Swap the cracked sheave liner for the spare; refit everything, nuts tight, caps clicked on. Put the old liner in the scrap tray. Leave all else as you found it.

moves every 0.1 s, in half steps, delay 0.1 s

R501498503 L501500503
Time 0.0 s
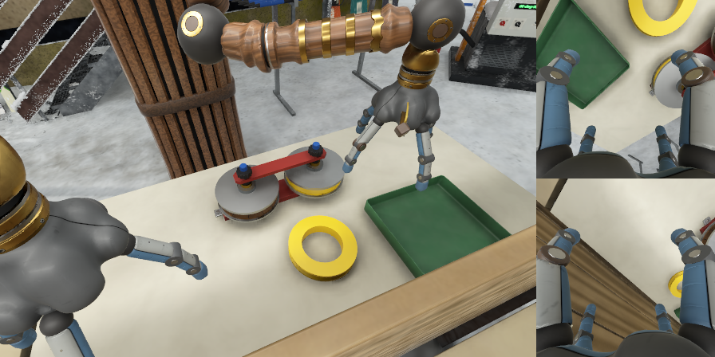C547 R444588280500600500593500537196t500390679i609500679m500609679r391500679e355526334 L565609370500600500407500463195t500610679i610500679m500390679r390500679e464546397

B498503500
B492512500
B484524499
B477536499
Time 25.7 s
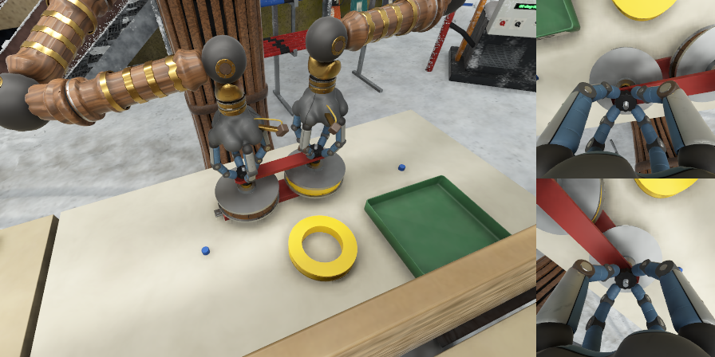C547 R476621373500600500410500456037t500472678i528500678m500528678r472500678e373561366 L525621392500600501441500420035t500527677i527500678m500472677r472500678e608547453

Rm500483492 Lt500486493i478500489m500521489r524500488
Rt500514493i478500489m500481490r521500489 Lt500484492i476500487m499524487r526500486
Rt500516492i476500487m500478488r523500487 Lt500483491i475500486m499525486r527499485
Rt500517491i473500485m500476487r526500486
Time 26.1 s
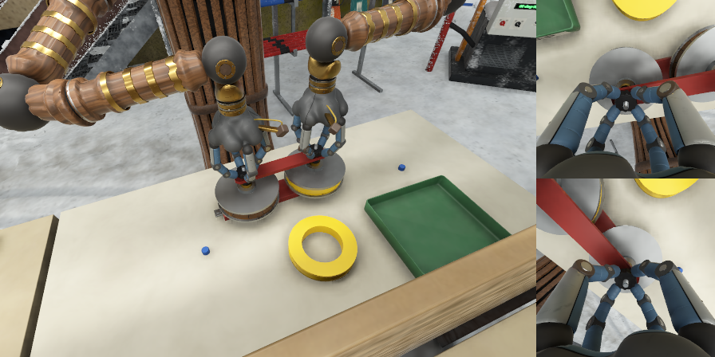C547 R476621373500600500410500456034t500473678i527500678m500527677r473500678e373561366 L525621392500600501441500420034t500527677i526500678m500473677r472500678e608547453

Rr526500485
Li475501486
hold
L499496504
R499494504 L499494504
hold
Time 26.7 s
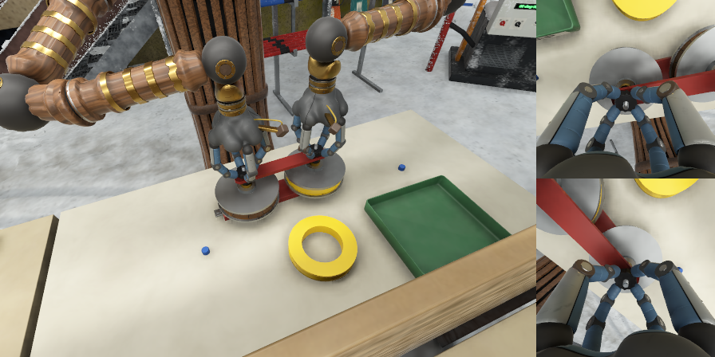C547 R476621373500600500410500456034t500473678i527500678m500527677r474500678e373561367 L525621392500600500441500420034t500527677i526500678m500473677r472500678e608547453

hold
R499494502500470500500e501480492 L499494504500470500500
R499494502500438500500 L497494503498440499500
R499494502500420500500e502458484 L499494504498420499500
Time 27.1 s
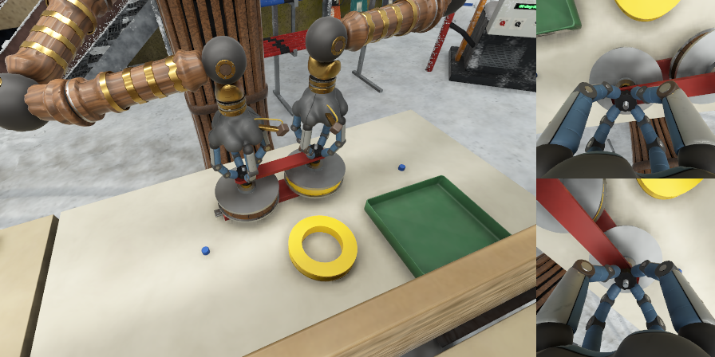C547 R476621373500600500415500448034t500473678i527500678m499527677r474500678e372560366 L525621392500600501448501415034t500527677i526501678m501473677r473499678e608548454

R499494502500408500500 L499494504500408500500
R499494502500402500500e502456484 L499494502500402500500i474498485m497524487r526502485
R499494502500402500500m503477487 L499494502500402500500
R499494504500402500500e503458486 L497494501500402500500
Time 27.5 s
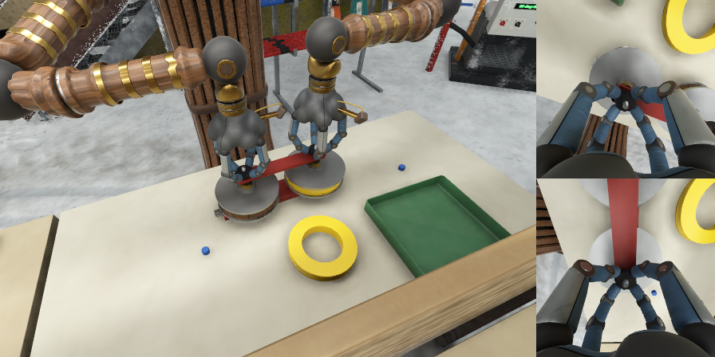C547 R476621373500600500466500406034t500473678i527501678m499527677r473499678e372551363 L525621392500600500512500401034t500527677i526501678m502473677r473499678e607556456

R499494502500402500500 L497494501500402500500
R499494502500402500500e502460488 L499494504498402499500
R499494502500402500500 L499494504499402497500
R499494502500402500500i474498485e506462490 L497494501501402498500
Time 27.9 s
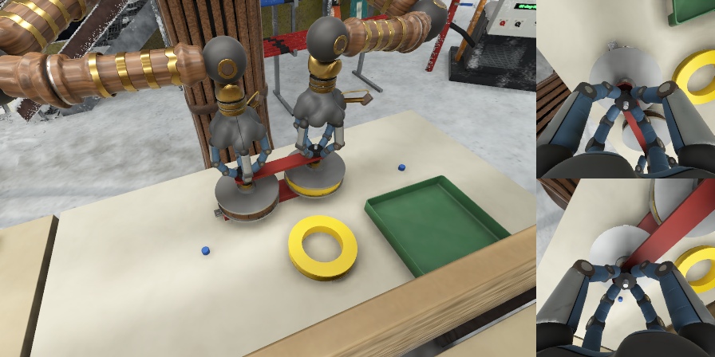C547 R476621373500600500539500408034t500473678i527501678m499527677r473500678e373542360 L525621392500600500577500436034t500527677i526501678m501473677r473500678e603566459

R499494502500402500500 L497494501500402500500
R499494504500402500500 L499494502500402500500m496524487r526502485e476544508
R499494504500402500500 L499494502500402500500
R499494502500402500500e509466493 L499494502498404499500
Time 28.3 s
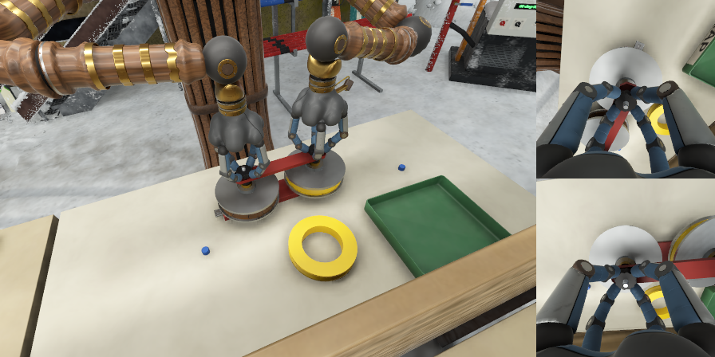C547 R476621373500600500591500459034t500473678i527500678m500527677r474500678e374535358 L525621392500600500600500505034t500527677i526501678m501473677r473500678e598577461

R499494504500404500500 L499494502499406497500
R499494504500406500500 L499494502501406498500e465540501
R499494504500406500500 L499494502500406500500e479522498
R499494504500406500500 L499494502500406500500e494504498
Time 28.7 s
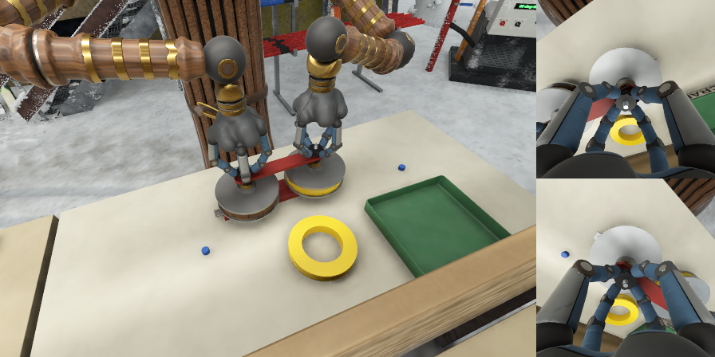C547 R476621373500600500595500530034t500473678i527500678m500527677r473500678e375528357 L525621392500600500571500570034t500527677i526501678m500473677r473500678e590588464

R499494504500406500500 L499494504501406498500e500496494
R499494502500406500500 L499494504501406498500e500496494
R499494504500406500500 L499494504498408499500e501496496
R499494504500406500500 L499494504498408499500e501496496
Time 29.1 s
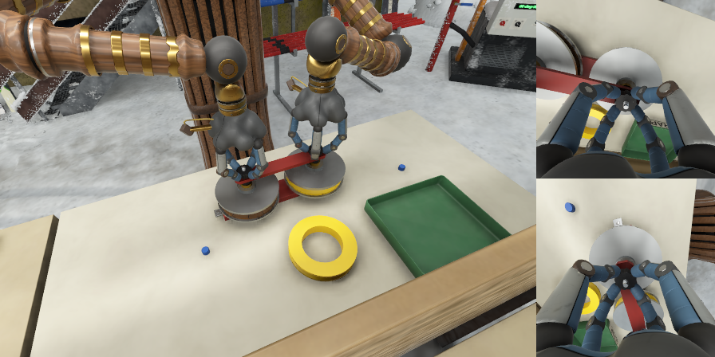C547 R476621373500600500552500586034t500473678i527500678m500527677r474500678e377523356 L525621392500600500507500600034t500527677i526500678m500473677r473500678e589589464

R499494504500406500500 L499494504500406500500e500496496
R499494502500408500500 L499494504500406500500e500496496
R499494502500408500500 L499494504500406500500e500496494
R499494504501406498500 L499494504500406500500e502498494
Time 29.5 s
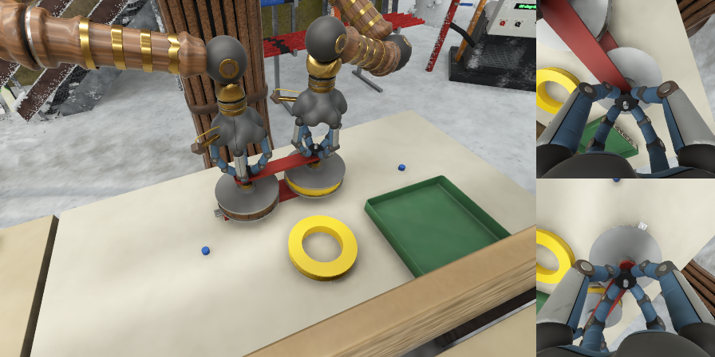C547 R476621373499600500483500599034t500473678i527500678m500527677r474500678e379518356 L525621392500600500441500580034t500527677i526500678m500473677r473500678e589589464

R499494504501406498500 L499494504500408500500e500498496
R499494502500406500500t500518490i473497484m503477487 L499494504500408500500e500496496
R499494502500408500500t500513493i480498489m503482491r520501489 L499494504500408500500t500487493i480499489m497519490r520502489e504494495
R499494504500416500500t500505498i493499497m501494497r507500497 L499494504500416500500t500496498i493500497m499507497r507501497e516478491
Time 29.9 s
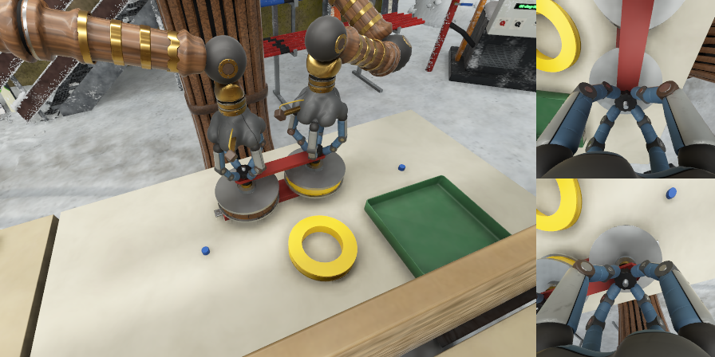C547 R476621373500600500429500570034t500473678i527500678m500527677r474500678e380513356 L525621392500600500405500531034t500527677i526500678m500473677r473500678e589589464

R499494502498430499500t500499500i501500500m499500500r499500500 L499494504500430500500t500501500i501500500m500499500r499500500e528462489
R499494502500460500500t500499500m500501500r499500500 L499494504500460500500t500501500i501500500m500499500r499500500e521470491
R499496502500486500500t500498500i501500500m500501500r499500500 L499496504t500501500i501500500m499498500r498500500
Rt500498499i502500499m500502499r498500499 Lt500502500i501500500m500498500r498500500
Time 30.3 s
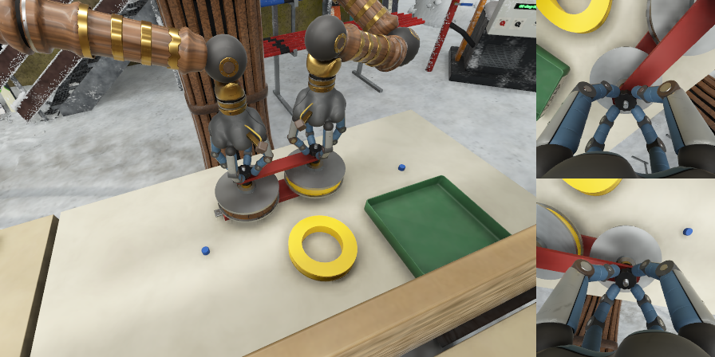C547 R476620373500600500402500518038t500472678i529500678m499529678r472500678e381510356 L525620392500600500404500473038t500529678i529501679m501471678r471500678e593583462

Rt500498499m500502499r498500499 Li501500499r498500500
R499498502
Rt500498501i502500501m500501501r497500501
Rt500498501i503500501m500502501r497500501 L499500502500498500500
R499500502t500498501
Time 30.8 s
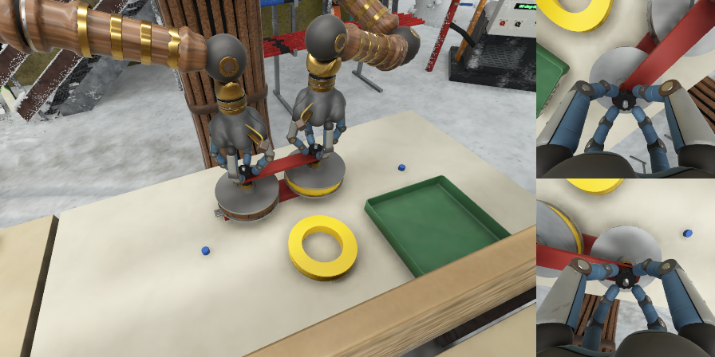C547 R476620373500600500402500517042t500469677i531500678m499531677r469500677e381510356 L525620392500600500404500472042t500531678i530501678m501469678r469500678e593583462

Rt500498501m501502501r498500501 Li502500500m500499500r499500500
Lt500501500
Lm499498500r498500500
Lt500502501i502499501
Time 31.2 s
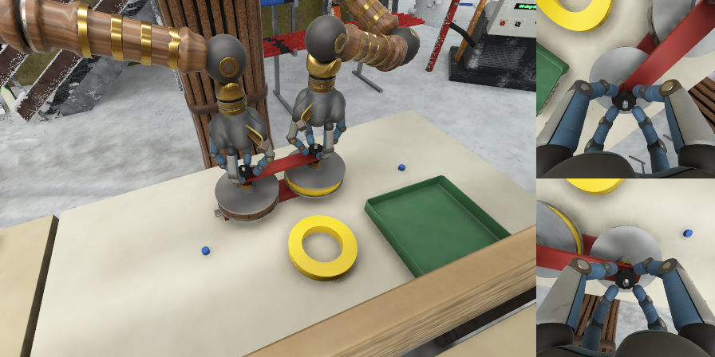C547 R476620373500600500402500517047t500467679i533500679m500533678r467500679e381511355 L525620392500600500404500472042t500531678i531501678m501469678r469500678e593584462

R499498504500516500500m500501500 L499498502500516500500t500502501
R499498504500544500500e498508499 L499498502500544500500m500499501r499500501e518472492
R499498502500570500500 L499498502500570500500
R499498502500584500500e494516500 L501498503499586502500t500501500
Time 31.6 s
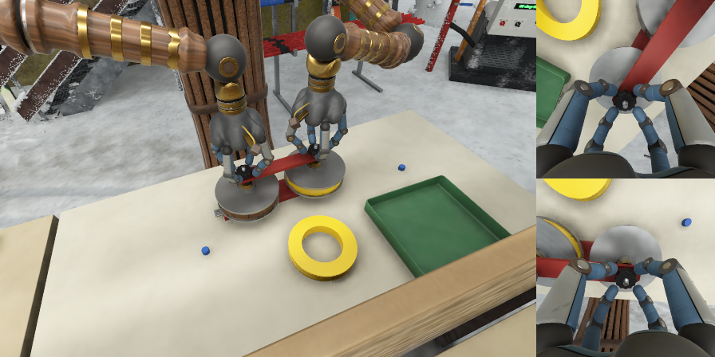C547 R476620373500600500408500539048t500466679i533500679m500534679r467500679e381511356 L525620392501600500400501494046t500533679i533500679m500467679r467500679e595581462

R499500502500592500500 L499498502499592502500
R499498502498594499500e496520500 L499498502500592500500e527450487
R499500502500594500500 L499498502500592500500
R499498502500592500500e498520499 L499498502502594501500
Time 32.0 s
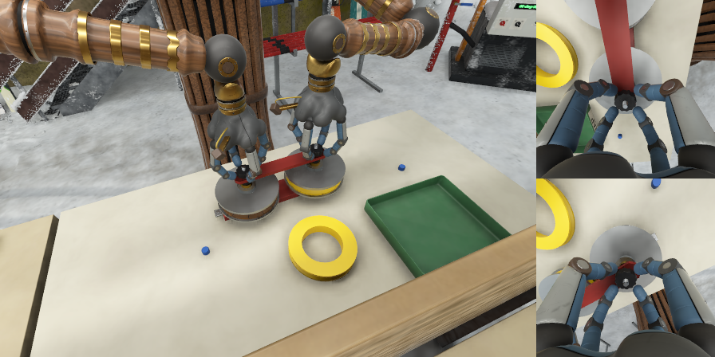C547 R476620373500600500455500589048t500466679i533500679m500534679r467500679e379515356 L525620392501600500419501559047t500534679i533500679m500467679r467500679e601571460

R499498502500592500500 L499498502502594501500
R499498504500594500500e497522501 L499498502499592502500e517454489
R499500502500594500500 L499498502499592502500
R499498502500594500500 L499498502500594500500
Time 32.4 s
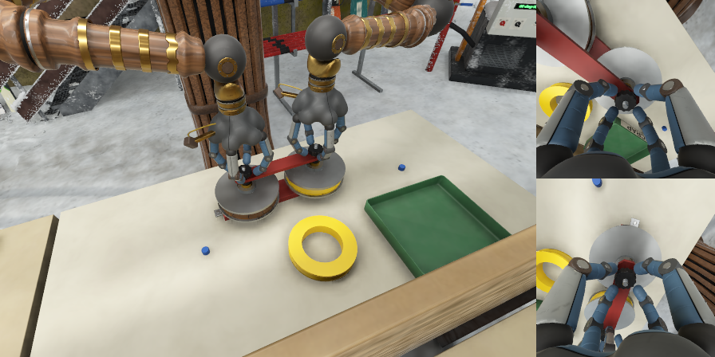C547 R476620373500600500524500597048t500466679i533500679m500534679r467500679e378520356 L525620392500600500478500598048t500534679i533500679m500467679r467500679e605561457

R499498502500594500500e497522501 L499498502500594500500e508458486
R499498502500592500500 L499498502500592500500
R499500502500592500500 L499498502500592500500
R499500504500594500500e499528502 L499498502502594501500e505460487
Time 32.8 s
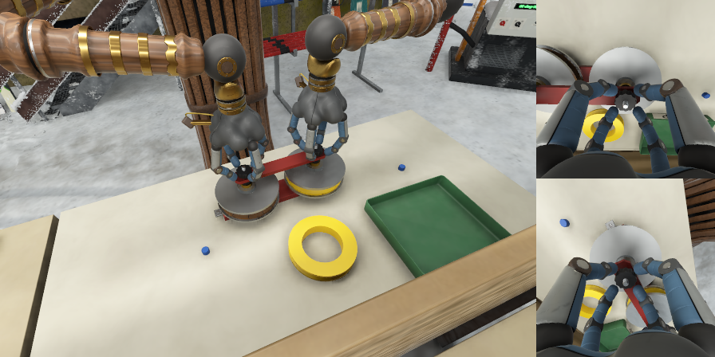C547 R476620373500600500582500558048t500466679i533500679m500534679r467500679e376525357 L525620392500600500547500588048t500534679i533500679m500467679r467500679e608551455

R499498502500594500500 L499498502502594501500
R499498502500594500500 L499498502500594500500
R499500502500596500500e499528504 L499498502500596500500e504464489
R499500502500596500500 L499498502500596500500
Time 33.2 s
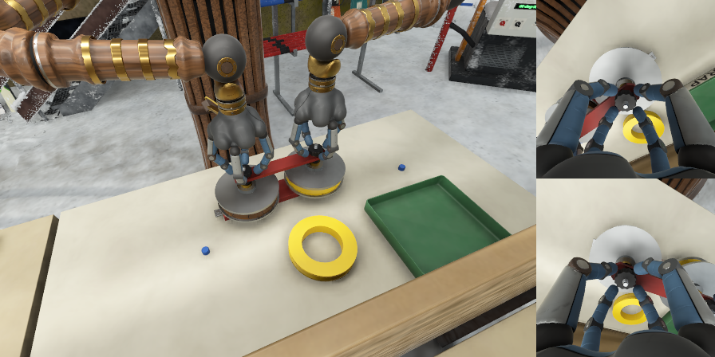C547 R476620373500600500599500489048t500466679i533500679m500534679r467500679e374531358 L525620392500600500594500535048t500534679i533500679m500467679r467500679e609543453

R499498502500596500500 L499498502500598500500
R499498502500598500500e500532506 L499498502499598502500e501466492
R499500502500598500500 L501498503500598500500
R501500503500598500500e497534507 L501498503500598500500
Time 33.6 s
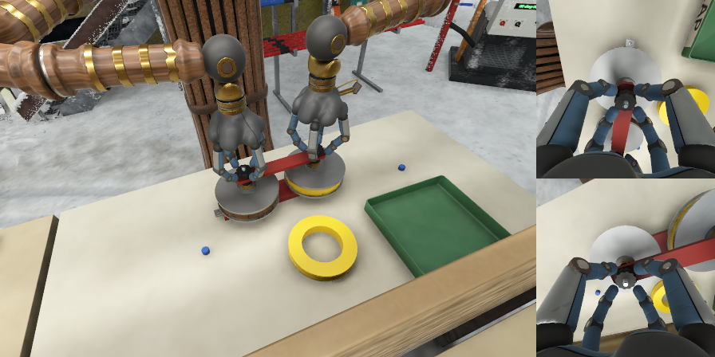C547 R476620373500600500566500425048t500466679i533500679m500534679r467500679e373538359 L525620392500600500593500462048t500534679i533500679m500467679r467500679e610535451

R499498504500596500500 L497498501500596500500
R499498504500594500500t500501500r501500500e499534508 L499498502500594500500m500501500r501500500
R499500502500594500500t500505500i496500500m500496500r505500500 L499500504500594500500t500495500i496500500m500506500r506500500e497472490
R497500501500594500500 L499498502500594500500
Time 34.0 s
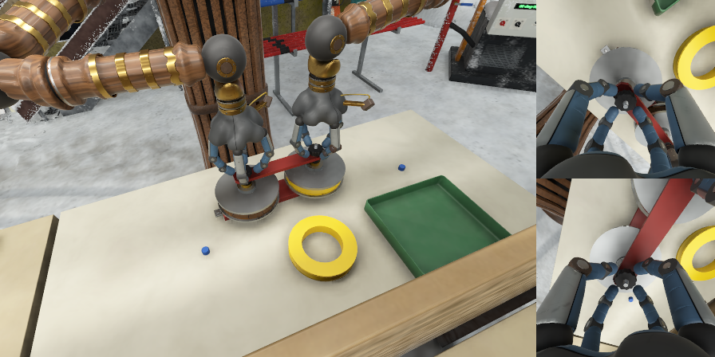C547 R476620373500600500508500400048t500467679i533500679m500534679r467500679e373545361 L525620392500600500551500414047t500534679i533500679m500467679r467500679e609529449

R499498502500588500500t500505500i496500500m500495500r505500500 L499498502500588500500t500495500i495500500m500506500r506500500
R499498502499578502500t500504500i495500500m500495500r504500500e505532508 L499498502500578500500t500498500i498500500m500502499r502500499
R499498502499546502500t500503499i497500499m500497499r504500499 L499498502499544502500t500496498i495500497m500507496r507500496
R501500503498488499500t500507497i491500496m500491496r510500496 L501498503499488502500t500492496i488500494m500513493r514500493
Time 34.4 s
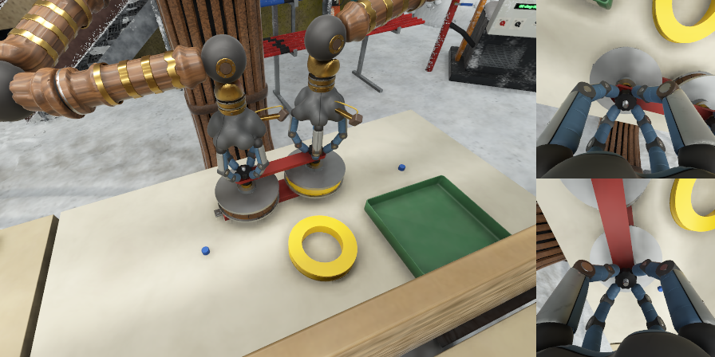C547 R476620373500600501444500417038t500472679i529500679m500529679r472500679e372553364 L525620392501600500487500401038t500529679i529500679m500472680r472500680e609523447

R499500502498440499500t500511494i485500492m499485492r516500492e502474490 L501498503500440500500t500491495i486500493m500515492r515500492e499514504
R499498502500416500500t500511494i484499492m500484492r517500491 L499498502500416500500t500491495m500515493r515500493
R499498502500408500500e505460487 L499496502500408500500t500490495i486500493m500516492r516500492
R499496502500406500500r516501492 L501496503500406500500
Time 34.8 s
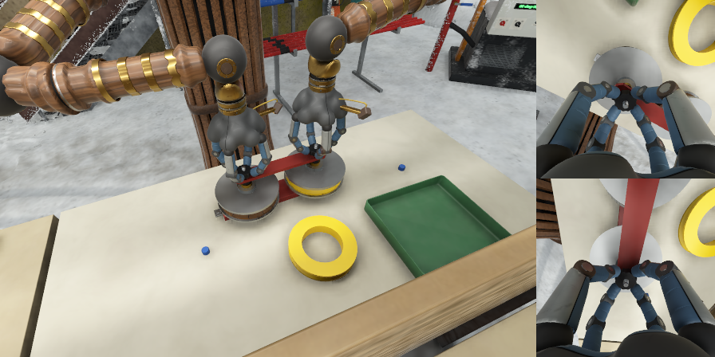C547 R476620373500600500474500404034t500474678i527501678m500527678r474499678e373550362 L525621392500600500520500402034t500527678i527500678m500473678r474500678e609526448

R499496502500406500500e504462489 L501496503501406498500i486499493e499524504
R499496502500406500500 L499496502501406498500
R499496502500406500500e504466491 L499496502500406500500
R499496502500404500500 L501496503498404499500e500526506
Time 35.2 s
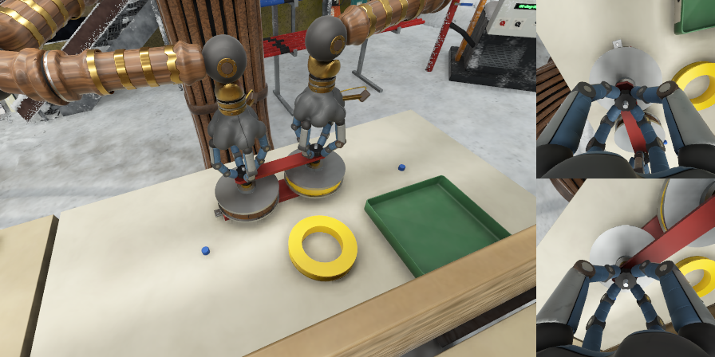C547 R476620373500600500551500414034t500474678i527500678m500527678r474500678e373541360 L525620392500600500584500447034t500527678i527500677m500473678r474500678e609532450

R501496503500404500500 L501496503500404500500
R501496503500402500500e507468492 L501496503500402500500
R501496503500402500500 L499496504501402498500
R501496503500404500500e508470495 L499496504501404498500e495530502
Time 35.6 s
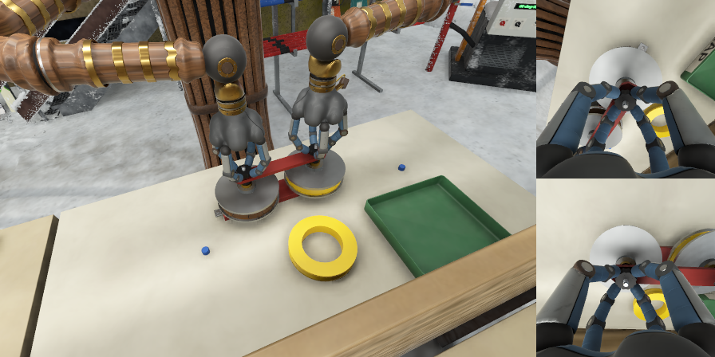C547 R476620373500600500596500471034t500473678i527500678m500527678r474499678e374534358 L525620392500600500598500518034t500527678i527500677m500473678r474500678e610539452

R499496504500404500500 L499496504500404500500
R499496504500406500500m501486493e508470495 L499496504500406500500
R499496504500406500500 L499496504500406500500
R500496504500406500500 L499496504500406500500e493536508
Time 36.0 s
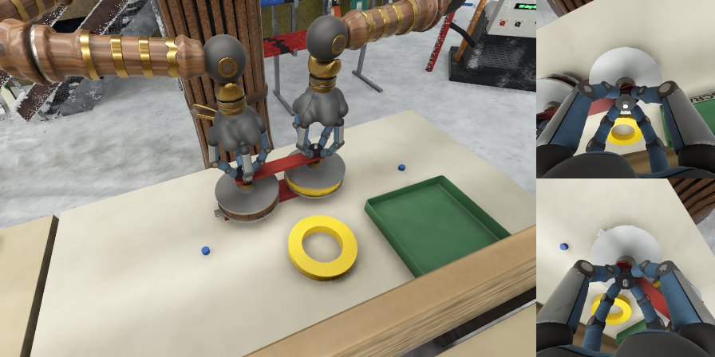C547 R476620373500600500591500542034t500473678i527500678m500527678r474499678e376527357 L525620392500600500562500578034t500527678i527500677m500474678r474500678e609547454

R499496504500406500500 L499496504500406500500
R499496504500406500500e508476497 L499496504500406500500
R499496504500406500500 L499496504501408498500
R499496504500408500500 L499496504501408498500m499516492r516502492e487538506
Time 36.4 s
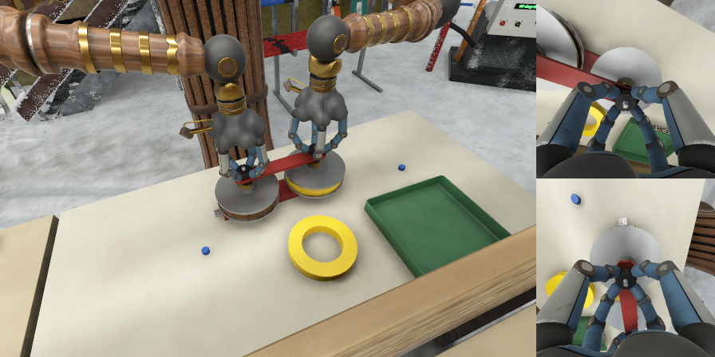C547 R476620373500600500541500591034t500473678i527500678m500527678r474499678e377522356 L525620392500600500495500600034t500527678i527500677m500473678r474500678e607556456

R499496504500408500500 L499496504498406499500
R499496504500406500500e511478498 L499496504498406499500e484540509
R499496504500406500500 L499496504500406500500
R499496502500406500500e511480498 L499496502500406500500e479542505
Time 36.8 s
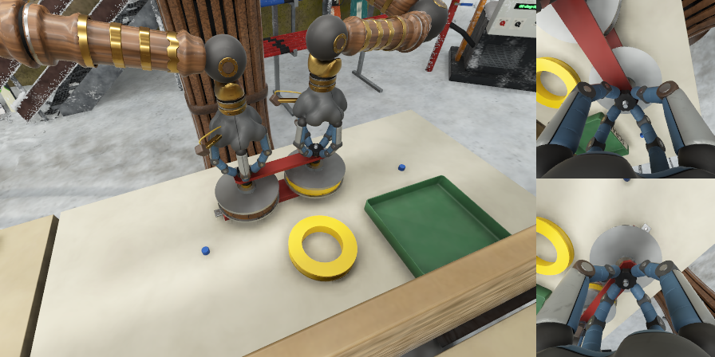C547 R476620373500600500471500596034t500473678i527500678m500527678r474499678e379517356 L525620392500600500431500572034t500527678i527500677m500474678r474500678e604565459

R499496502500406500500 L499496502500406500500
R499496504500406500500e507482498 L499496504501406498500
R499496502500410500500t500507497i490499496m501491496r511501495 L497496503501410498500t500494497i491499496m499510495r511501495e480532503
R499496502500418500500t500502499i498500499m500498499r503500499 L497496501498420499500t500499499i498500499m500502499r502500499e504488495
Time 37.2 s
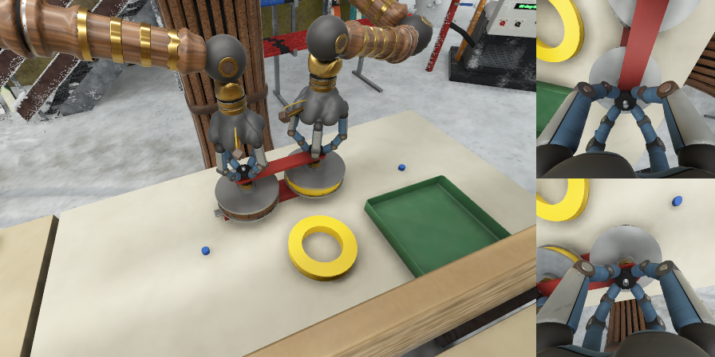C547 R476620373500600500420500561034t500473678i527500678m500527678r474499678e380513356 L525620392500600500402500518034t500527678i527500677m500474678r474501678e599575461

R499496502500436500500t500499500i501500500m500501500r499500500 L499496502498436499500t500501500i501500500m500499500r499500500e521458489
R499498502500466500500t500498500i501500500m500501500r499500500 L499498502500466500500t500502500i501500500m500499500r499500500
Rt500498500i501500500m500501500r498500500 L499498502500490500500t500502500i502500500m500498500r498500500
Rt500498500i502500500m500502500r498500500 Lt500502500i502500500m500498500r498500500
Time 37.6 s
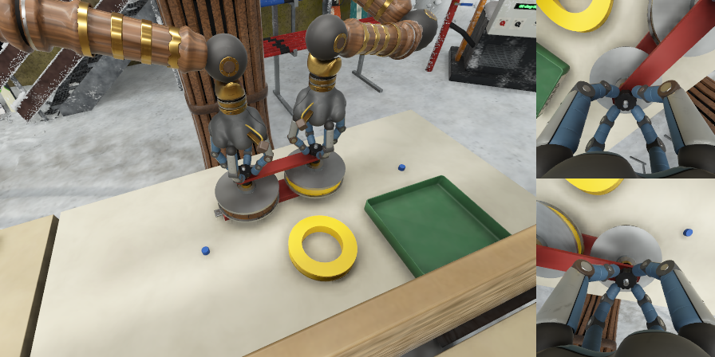C547 R476620373500600500402500518038t500472678i529501678m500529678r472499679e382510355 L525620392500600500404500472038t500529678i529500678m500472678r472500679e600572460

Rt500497499i503499499m500503499r497500499 Li503500500m500498500
Lt500501500i502500500m500497500r497500500
R499498504500516500500t500498500i502500500m500502500r496500500 L499498502500516500500t500502500m500497500r497500500e505486493
R499498504500544500500t500498501m500502501 L499498502500544500500i502500500m500497500r497500500
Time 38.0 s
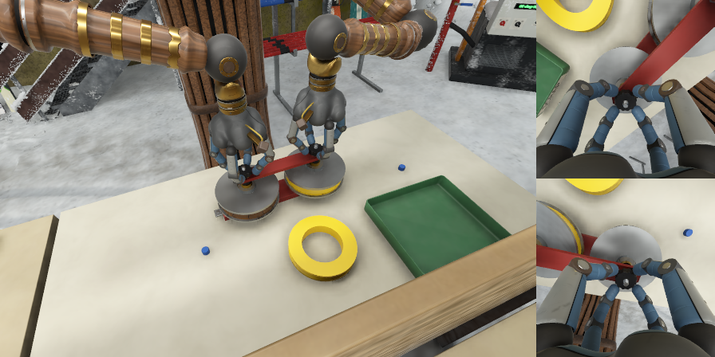C547 R476620373500600500402500520044t500468678i532500678m500532677r469499678e381510355 L525620392500600500404500473043t500531678i532500678m500469678r469500678e600572460

R499498502498568499500i501500501 L499498502500568500500t500502501i502500501e515462489
R499498502498584499500i501500501 L499498502500584500500
R499498502500592500500e496518500 L499498502500592500500e516454487
R499500502500594500500t500499500 L499498502500594500500r499500500
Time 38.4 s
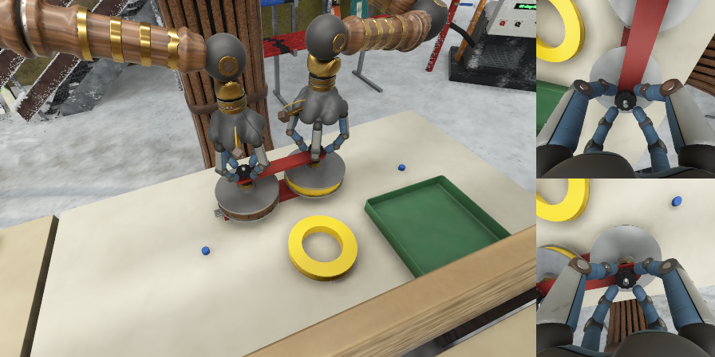C547 R476620373500600500426500568047t500467679i533500679m500533678r467499678e380513356 L525620392500600500404500527047t500533679i534500679m500467678r467500679e604565458

R499500502500594500500e496520500 L499498502502594501500e515458489
R499500502500592500500 L499498502502592501500
R499498502500592500500 L499498502499592502500e511458489
R499498502500594500500e497520501 L499498502499594502500
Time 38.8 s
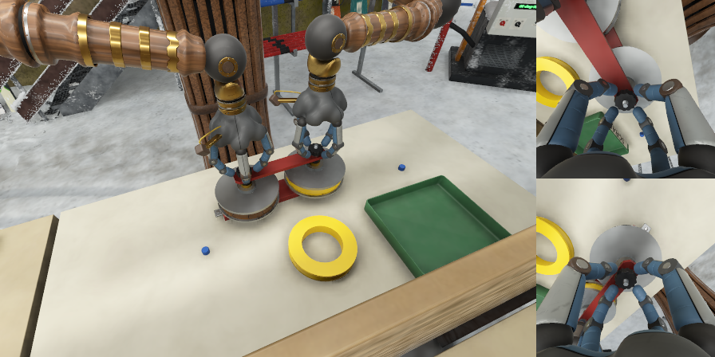C547 R476620373500600500488500599047t500466679i534500679m500533678r467499678e379517356 L525620392500600500445500583047t500534679i534500679m500467678r466500679e607555456

R499498502500594500500 L499498502500594500500
R499498502500594500500 L499498502500594500500
R497498501500594500500e497524501 L499498502500592500500e502462488
R499500502500592500500 L499498502500592500500
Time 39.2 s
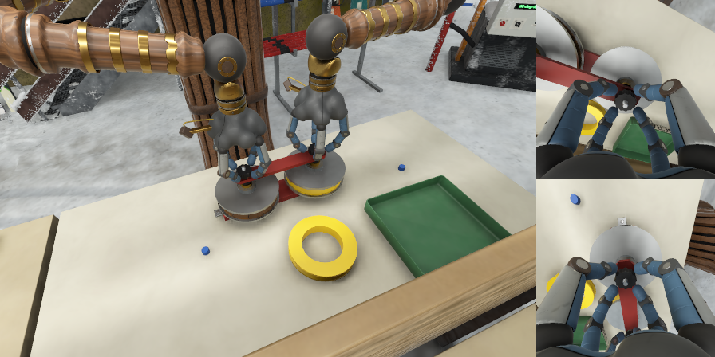C547 R476620373500600500557500582048t500466679i534500679m500533678r467499678e377522356 L525620392500600500513500599047t500534679i534500679m500467678r466500679e609547454

R499500504500592500500 L499498502500594500500
R499500504500594500500e499524502 L499500502502594501500e499468487
R499498502499594502500 L499498502500594500500
R499498502500592500500 L499498502500592500500
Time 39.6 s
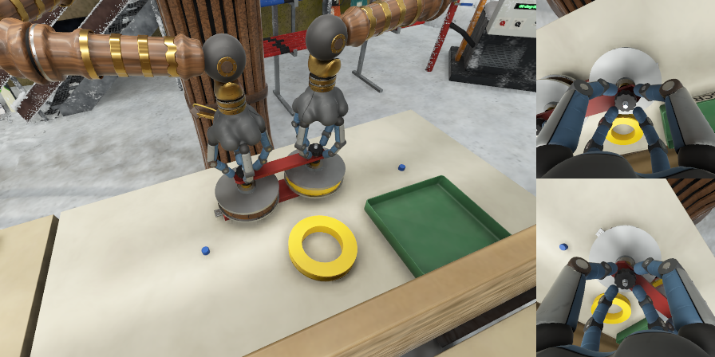C547 R476620373500600500597500525048t500466679i534500679m500533678r467499678e375527357 L525620392500600500575500566047t500534679i534500679m500467678r466500679e609539452

R499498502500592500500e496530505 L499498504500592500500e498468489
R499498502500594500500 L499498502500594500500
R499500502500594500500e500528504 L499498502500594500500
R499500502500594500500 L499498502500594500500
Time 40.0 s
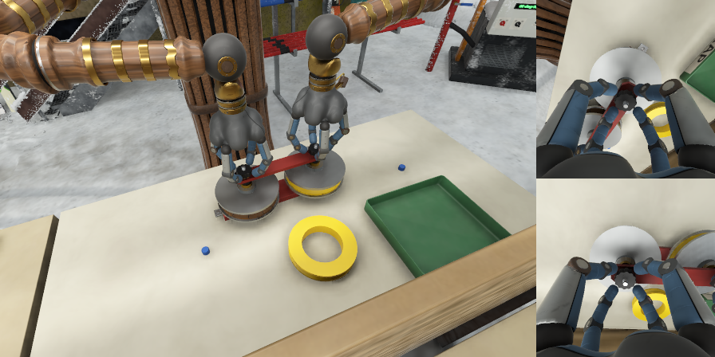C547 R476620373500600500590500455048t500466679i534500679m500533678r467499678e374533358 L525620392500600500600500501047t500534679i534500679m500467678r466500679e610532450

R499498502500594500500 L499498502500594500500e497472490
R499498502500592500500 L499498502500592500500
R499500502500592500500e502532507 L499498502500592500500
R499500504500594500500 L499500502500594500500
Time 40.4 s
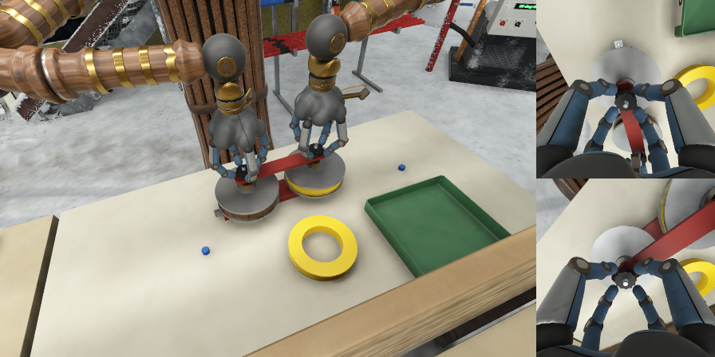C547 R476620373500600501539501408048t500466679i534500679m500533678r467499678e373540360 L525620392500600500576500435047t500534679i534500679m500467678r466500679e609526448

R499498502498594499500t500504500i495500500m500497500r504501500 L499498502500594500500t500495500i496500500m500503500r504500500e497478492
R499498502498594499500m500496500 L499498502500592500500i495500500m500504500
R499500502500590500500t500504500i495500500r504500500e503534510 L499498502500590500500t500495500i495500500r504500500e497476492
R499500504500582500500t500504500i496500500m500496500r504500500 L499498502500582500500t500496500i495500500m500504500r505500500
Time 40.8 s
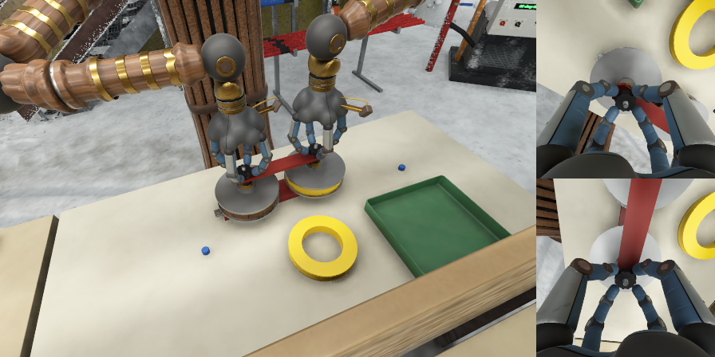C547 R476620373500600500468500405042t500469679i530500679m500531678r470500679e372548362 L525620392500600500515500401041t500529679i531500679m500469678r469500679e609521446

R499498502500560500500t500501500i498500499m500499500r501500500 L499498502500560500500t500499500i499500500m500501500r501500500
R499498502500504500500t500504498i492500496m500494497r507500497 L499498504499506502500t500495497i494500497m500506497r506500497
R501498503500452500500t500508496i486500493m500488494r512500494e506474490 L499498504499452502500t500491495i487500493m500512494r512500494e501512503
R500498504499422502500t500511494i483500491m500484492r516500491 L499498502500422500500t500487493i483499491m500516492r516500492
